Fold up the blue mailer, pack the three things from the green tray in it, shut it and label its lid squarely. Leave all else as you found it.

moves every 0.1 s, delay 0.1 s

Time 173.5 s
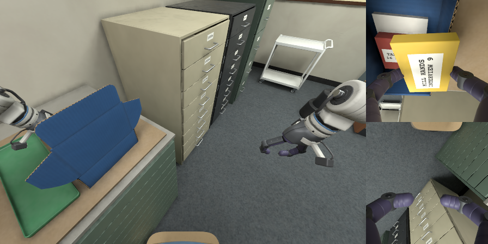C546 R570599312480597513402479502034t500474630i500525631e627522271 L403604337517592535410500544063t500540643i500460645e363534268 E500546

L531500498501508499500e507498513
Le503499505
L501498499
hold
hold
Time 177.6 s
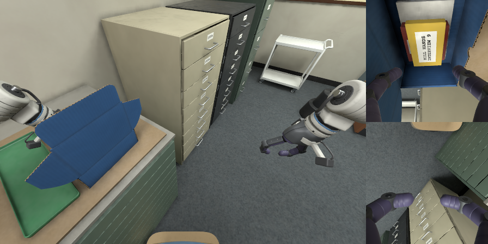C546 R570599312479597513402479502034t500474630i500525631e627522271 L415601336522591534416500554074t500546646i500455647e365532271 E500546

B504495517
B506492528
B508490537
B511488546
B513486555
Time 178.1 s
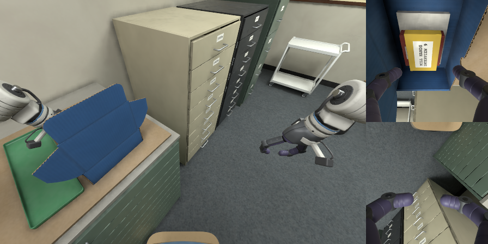C546 R570599312479597513402479502034t500474630i500525631e627522275 L415601336522591534416500554074t500546646i500455647e365532270 E500546

B515484562
B516483569
B517482573
B519480578
B520479581
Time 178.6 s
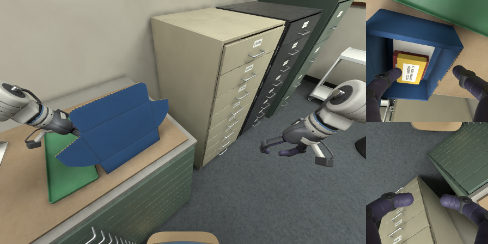C546 R570599312479597513402479502034t500474630i500525631e627522276 L415601336522591534416500554074t500546646i500455647e365532269 E500546

B520479584
B520479584
B520479584
B520479582
B519480578
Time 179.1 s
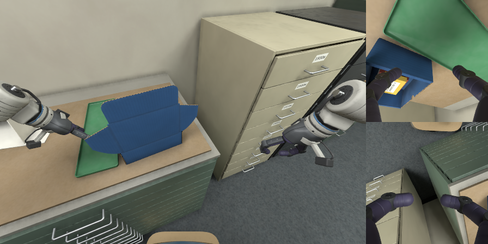C546 R570599312479597513402479502034t500474630i500525631e626522271 L415601336522591534416500554074t500546646i500455647e365532271 E500546

B518481575
B517482570
B515484563
B513486555
B511487549
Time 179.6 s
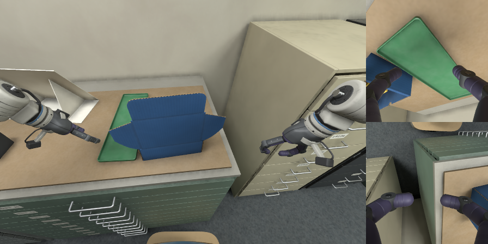C546 R570599312479597513402479502034t500474630i500525631e626522274 L415601336522591534416500554074t500546646i500455647e365532269 E500546

B509490540
B507492530
B505494521
B502497511
hold
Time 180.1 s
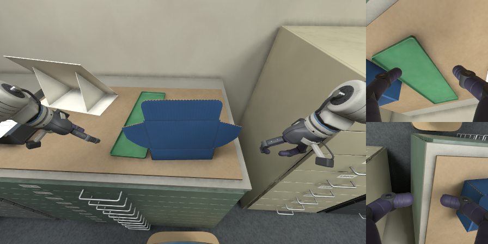C546 R570599312479597513402479502034t500474630i500525631e627522271 L415601335522591534416500554074t500546646i500455647e365532271 E500546

hold
hold
hold
R500498501500498501500 L502497499500500499500t500499500i500501500
R498495511501490505500 L510490497500502493500t500497500i500504500
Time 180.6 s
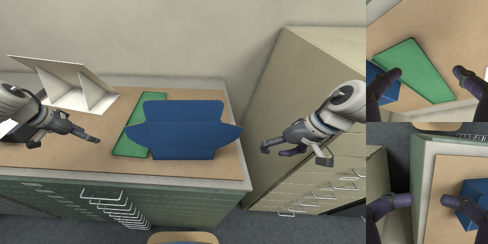C546 R570599312479597513402479502034t500474630i500525631e627522271 L415601336522591534416500554074t500546646i500455647e365532271 E500546

R495492522502482510500 L519483495500505486500t500492500i500511499
R494490528503477513500 L525479494499506482500t500496500i500505500
R493490528504477514500 L525479495499506481500t500491499i500512499
R493490528505477514500 L525479495499506481500t500499493i500499493
R493491528506478515500 L525478495499507480500
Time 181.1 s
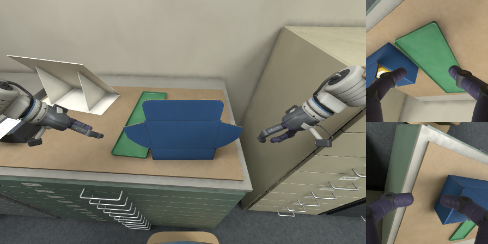C546 R567595324458590506413461469034t500474630i500525631e625525274 L426593333547583530423522560055t500537645i500465646e362533267 E500546

R493490529508478515500 L525478495499507480500t500502493i500496493
R491492527510479515500 L525479494498506481500t500499495i500500494
R479502524514478512500 L525479494498506481500t500498496i500503493
R466513521518478510500 L526479494499507481500t500498497i500504493
R459519519521478509500 L525480495499507481500t500499498i500504495
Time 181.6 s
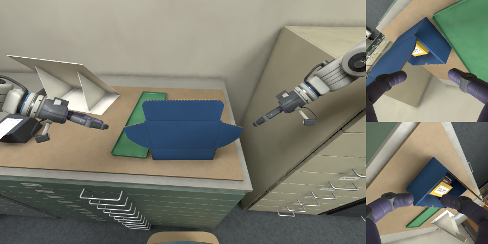C546 R559594339436577499445454430034t500474630i500525631e616528285 L440581330575563520443547567054t500536635i500466634e361536265 E500546

R459520519522479509500 L525480495498506481500t500493495i500505497
R458520519524479509500 L526480494498506480500t500497496i500504499
R458519518524480509500 L525480494499506481500t500492497i500505500
R458519518525480509500 L526480494499507481500t500499499i500504500
R460519518524482508500 L527480495498507481500t500493500i500505500
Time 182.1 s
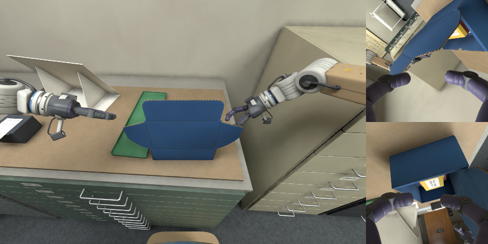C546 R537604350425566500484482403034t500474630i500525631e603539295 L454571328593535509469565570040t500529630i500472631e363541268 E500546

R474512511516489505500 L527480495498507481500t500499499i500507499e509514516
L525481495499506482500t500495498i500512496e509513514
L517488495499504488500t500499499i500503499
L507495496t500493498i500507497
Lt500499501i500495502
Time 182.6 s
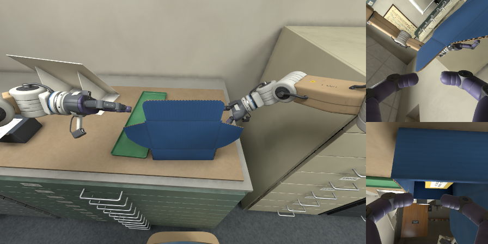C546 R528608354422562501499500400034t500474630i500525631e598542297 L465562325600510498495572569026t500525629i500482628e366546272 E500546

hold
R500499499
hold
R500502498 L508499500
R500509498 L521499501
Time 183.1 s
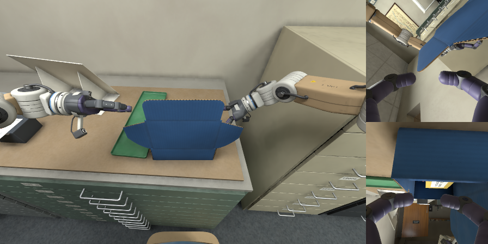C546 R528608354422562502498500400034t500474630i500525631e598543297 L465562325600509498495572569029t500524630i500478630e366546272 E500546

R501514498 L528499501t500498500i500502500
R501514499 L525499500t500494499i500507498
R501510499 L520498499t500494500i500505500
R501506497500501500500 L516498498t500501500i500500501
R501506497 L512499499t500498499i500504499
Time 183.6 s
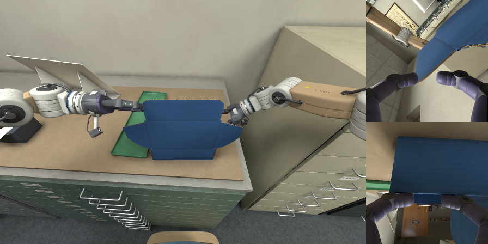C546 R528613355421561502498501400034t500475629i500526630e596546298 L476562326600509498496572569019t500518629i500482630e371548280 E500546

Rt500499501 L507499500499500500500t500498501i500504501
L503499500498500500500t500496501
Rt500499502 L501499499497500500500t500496501i500504501
L501499507490499501500t500496500
Ri500499502 L501500522476497501500t500501499i500502499
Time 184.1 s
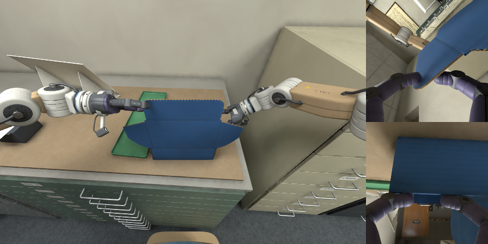C546 R528613355421561502498501400034t500475629i500525630e596546298 L479562326600508497496574567014t500516630i500486631e372549281 E500546

L501502529469497500500t500496497i500509495
Rt500499502 L501504524470497500500t500492494i500515491
L501505517473497500500t500490494i500516490
Ri500499502 L501506515474497500500t500490495
Rt500498502 L500507514473497500500t500491495i500516491
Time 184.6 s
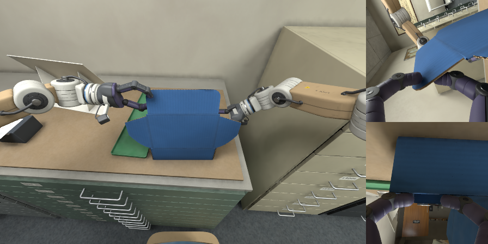C546 R528613355421561502498501400034t500475630i500525630e596546298 L479564339600508498492597521012t500515629i500486631e380552288 E500546

L500508512474498501500t500492496i500515492
L501509511474498501500t500493496
L501510511474497500500i500514493
L501510509475497500500t500495497i500513493
L501511507475497501500i500512493
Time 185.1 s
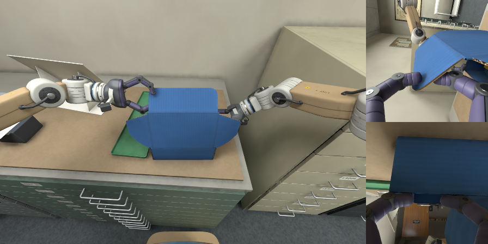C546 R528613355421561502498501400034t500475630i500525631e596546298 L479568346600508497491597475011t500514630i500486631e385555292 E500546

L501511505476498501500t500496498i500511494
L501511505476498500500
L501513506475497500500i500510495
L501517505474497500500t500497499
Rt500498502 L501520502481498501500t500498499i500509495
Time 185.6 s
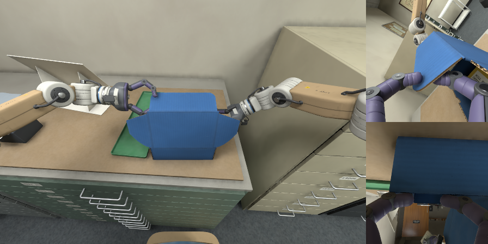C546 R528613355421561502498501400034t500475630i500525631e596546298 L479574350600508498492577436009t500513629i500487631e390558294 E500546

Ri500500501 L501521496494499501500
L501520492502500501500t500500499i500506497
L500520490t500501500i500503498
L500517490t500501502i500498502e497506496
L500516488501500500500i500497502e495506494
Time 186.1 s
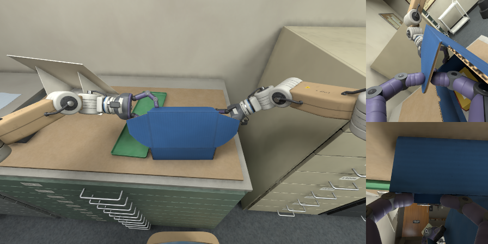C546 R528613355421561502498501400034t500475630i500525631e596546298 L480585348600509498492570429006t500512628i500490629e390562292 E500546

L500511489
L500507493
L499496500503500500500t500503500i500498499
L496482508508501500500
R505503498t500497502 L491476510514501500500t500504500i500498498
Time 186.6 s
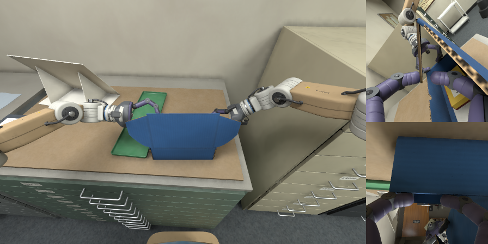C546 R528613355421561502498501400034t500475630i500525631e596546298 L479588345600509498492571430012t500513630i500484632e389564291 E500546

R511496498 L484480507519502500500
R519491495499497502500t500499500i500499500 L479486502523502500500t500503500i500499498
R525487488499492507500t500501500 L479487499525502500500i500499500
R526486483498488510500t500503498 L479488496527503501500t500502500
R526487482498487511500t500502499 L479491494530505503500
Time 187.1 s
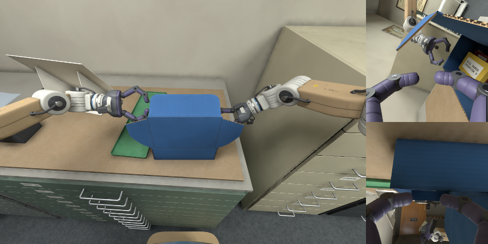C546 R536609351418557496505499400034t500474631i500524631e600545296 L469579348600509498491593463020t500518630i500482630e383555289 E500546

R525488482498488512500t500502499i500497499 L479493493532506504500
R526489482498488512500t500503499i500494498 L479492492533507504500
R522484477497490513500t500501500i500497499 L480493491533507503500t500501500i500499500
R515474467495493515500t500503499i500494498 L480493491533508503500
R511466459493496516500t500499500i500499500 L483497489535510502500
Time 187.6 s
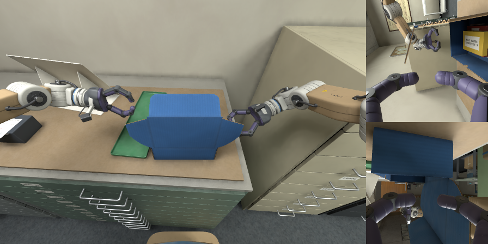C546 R548602341410537477524499403027t500477630i500520630e605547293 L458576345599516494486596523021t500519630i500481630e378546286 E500546

R510464457493497516500t500502499i500496499 L489506485536513499500
R508471466495497513500t500501501i500503502 L492513481538516496500t500501500i500499500
R504485482497498507500t500501501 L493516481538517495500
Ri500503501 L493516481538516493500t500501500i500499500
L493516481537516492500
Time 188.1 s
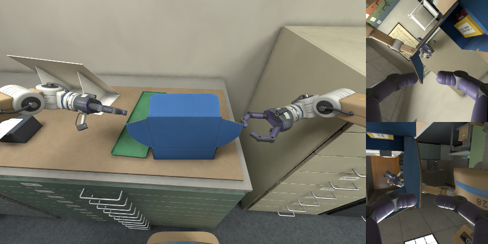C546 R551589326406517471529497404025t500479630i500520631e616546285 L452581338597518481504561579024t500520630i500480631e378545287 E500546

L493516480537516491500t500501500i500499500
L493515480537516489500
L495512484528513491500
L498506491514506495500
hold
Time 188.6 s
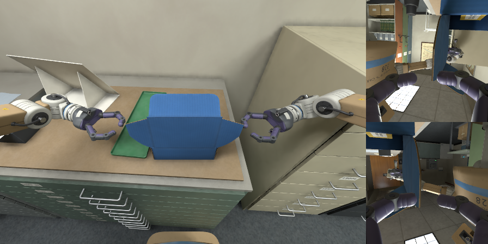C546 R551589326406517471529497404026t500478630i500521630e616546285 L448588329593517468532507595025t500521630i500479631e380548288 E500546

L500499499500500500500
hold
hold
L501498498
R498498499t500501500 L503498498t500499500
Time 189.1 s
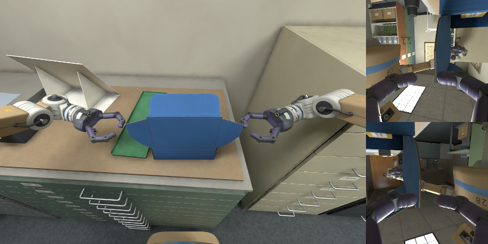C546 R551589326406517471529497404026t500478630i500521630e616546285 L448589329593516467533503594025t500521630i500479631e380549289 E500546

R490498499500499500500t500503499i500496499 L512498499500501500500t500497499i500504498
R481498499499498500500t500505500i500495500 L523498500499502500500t500495500i500505500
R476498500499498501500t500505500 L529497501499502500500
R478497501t500499500i500500501 L528497501499502500500t500500501i500501501
R485497500500499500500t500501499i500496499 L518497499t500499499i500503498
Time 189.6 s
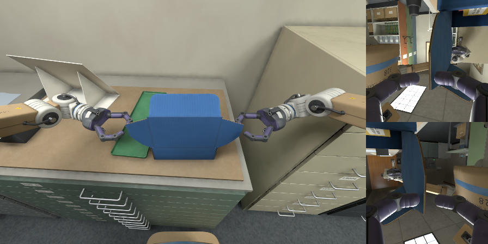C546 R543589327406516468531496405017t500483630i500516630e613548287 L458588329592516464536505593017t500517630i500483631e385549292 E500546

R495498498t500501500i500498500 Lt500499500i500502500
Rt500502499i500495498 L500499498t500498499i500505498
Rt500504501i500496501 Lt500497501i500503501
Rt500504501i500496501 Lt500496501i500504501
Rt500504501i500496501 Li500504501
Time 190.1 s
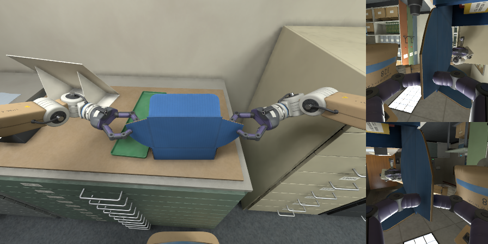C546 R541588327407516468532496405010t500485630i500512630e612548288 L461588329592516463536505593011t500515630i500487630e386549293 E500546

Rt500504500i500495500 Lt500496500i500504501
Rt500504500i500495500 L500498498t500496500i500505500
Rt500504500i500495500 Lt500496500i500505500
Rt500501499i500497498 Lt500496500i500500499
Rt500503497i500493495 Lt500499498i500504497
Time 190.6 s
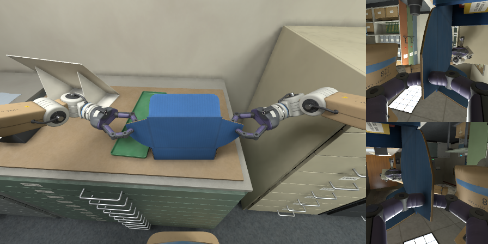C546 R541588327407516468532496405002t500490631i500508632e612548288 L461588329592516463536505593002t500510631i500492631e386549293 E500546

Rt500506495i500489492 Lt500497496i500509494
Rt500507494i500489492 Lt500494495i500513492
R500499499t500508495i500488493 L500499500
R500499506 L500499506t500492495i500511493
R499500513 L501500512
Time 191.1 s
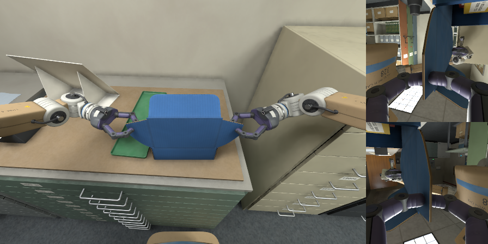C546 R541588327407516468532496405000t500490630i500506630e611548289 L461588330592516463536505593000t500509630i500493630e387550294 E500546

R497500516500502500500 L503500516500498500500
R495500515500504500500 L505500516500496500500i500511494
R492500513500506500500 L508500513501495501500
R489500512500507500500 L512500512501494501500
R486499511501507500500 L515499511500493500500
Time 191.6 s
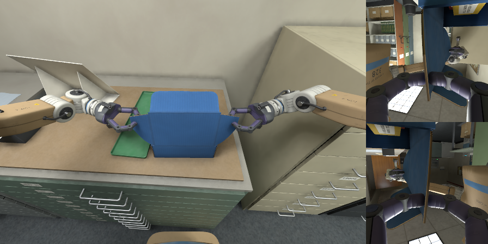C546 R539589336405516474526495403000t500491629i500506629e606551292 L463589338594517469531505595000t500508629i500493629e392552296 E500546

R485499510501507500500t500505497i500491496 L516499509500492500500t500495498i500509496
R487500508500508499500t500503499i500496500 L513499508501491500500t500498499i500504499
R492500506500509499500t500500498i500501501 L508499506501491500500t500500499i500500501
R494499504t500499498i500503502 L507499504500494500500t500501498i500498501
R493498503500503500500t500502497i500501502 L508499502t500498497i500499501
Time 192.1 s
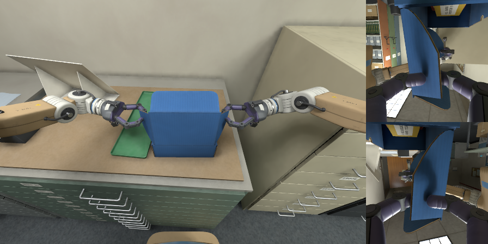C546 R535590342403517485514495401005t500486632i500508628e608553290 L467590344597516481519504598005t500513631i500491628e390552295 E500546

R491499504t500501498i500503503 L509499505t500500498i500497502
R490499506t500497498i500509503 L510499506t500504498i500492503
R488499507t500489498i500518504 L512499507t500512499i500483504
R485499507t500495498i500515506 L514499507t500507499i500486505
R484499505t500488500i500521505 L516499505t500513500i500481504
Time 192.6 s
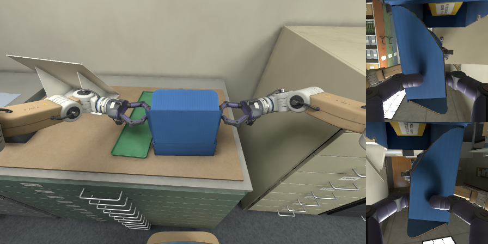C546 R531590346402517488512495401023t500477631i500517627e603554293 L471590348597516482517505598024t500522630i500482628e396554298 E500546

R484499502t500494499i500516504 L517499502t500507499
R485499500t500494499i500517503 L515499500t500508499i500485502
R488498499t500494503i500506501 L513499499t500506503i500496501
R492498499t500499503i500493499 L509498499t500500503i500507499
R497498499501502500500t500504501i500484496 L503498499501498501500t500494501i500516496
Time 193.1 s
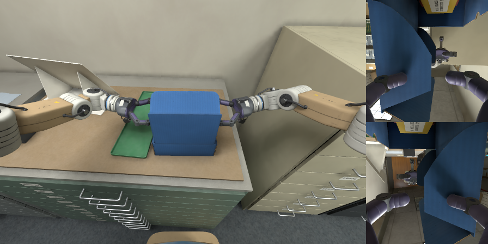C546 R525590348402517487512495401052t500467632i500535631e599554295 L478590350597516482517505598052t500535632i500466631e400555299 E500546

R506498497503507498500t500509499i500482495 L494497497503493503500t500491499i500517495
R515497494506513495500t500507498 L485496495506487505500t500493498
R520495492507516494500t500499498i500508503 L480495492507484506500t500501498i500492503e462473482
R523495492506517494500i500513505 L477495492507483506500t500503499i500487506
R529495492503518496500t500497499i500516505 L471495492503482503500i500485506
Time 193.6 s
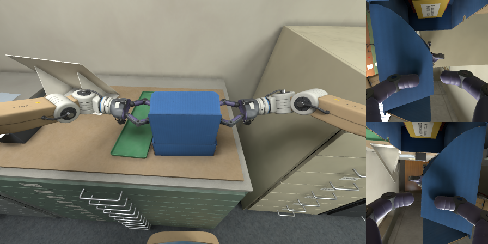C546 R531589347403524507493503400032t500473630i500521628e616555283 L472589349597524502498497600032t500527630i500479628e384544292 E500546

R532494490500518499500t500499500i500511503e535498463 L468495490499482501500i500489503
R521492479495516500500i500502500 L478493479494484501500t500501500i500498500
R508492470491512500500i500498499 L491492470491488501500i500502499
R501494477493507500500i500496499 L498494477493494501500
R500497491497502500500 Li500503499
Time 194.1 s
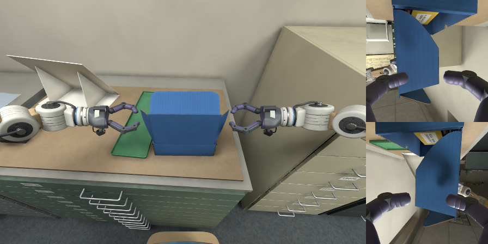C546 R541587339410528532466497406044t500471630i500531631e631553265 L461587341592528527471503595045t500530630i500469631e369539278 E500546

L501500499499500500500
hold
R499498498
hold
hold
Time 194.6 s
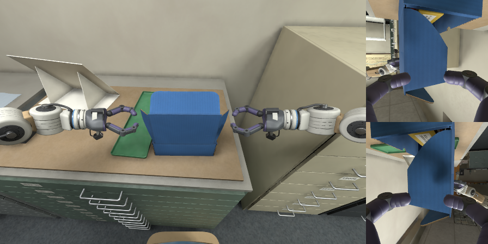C546 R541587338410529532465496406042t500471630i500530631e631553265 L462587340592529528470505595043t500530630i500471631e368539277 E500546

hold
R501499499 L499498499
hold
hold
hold
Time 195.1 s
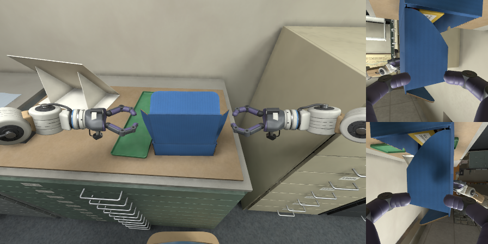C546 R541587338410529532465496406042t500471630i500530631e631553265 L461587340592529527470505595043t500530630i500471631e368539277 E500546

hold
R490495492496500500500t500497500i500502500 L510495493496501500500t500502500i500498500
R481492486491500501500t500498500i500501500 L520492489492503499500t500501500i500499500
R475492491491496502500 L526492494491506499500
R473494501492493502500t500501500i500499500 L527494502492508498500t500499500i500501500
R474497508493494502500 L526497507493506498500
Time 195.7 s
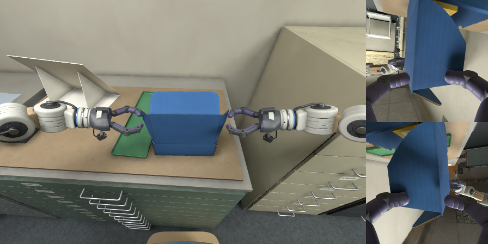C546 R533585335408530526469485406045t500469630i500530631e628553271 L469584338593530519476515596045t500531630i500470631e373538284 E500546

R479499509494497501500 L521499508494503499500
R487501510492499500500t500501500 L513501509492501500500t500499500
R495503513490500500500 L505503513490500501500
R498505515489500499500 L502506515489500501500
R499507516489500499500 L501507516488500501500
